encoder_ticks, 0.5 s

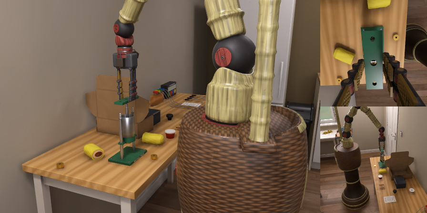R joints 33 19 12 113 0 37 -110, 456 -277 1142, 0 0 -100, -97 24 0, 39. Torso joints 412. Base. Camera 83 917 1432, 18 -95 -26, -98 -19 -1
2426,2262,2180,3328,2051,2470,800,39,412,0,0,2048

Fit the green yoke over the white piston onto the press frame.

2425,2279,2192,3323,2052,2442,800,30,412,0,0,2048
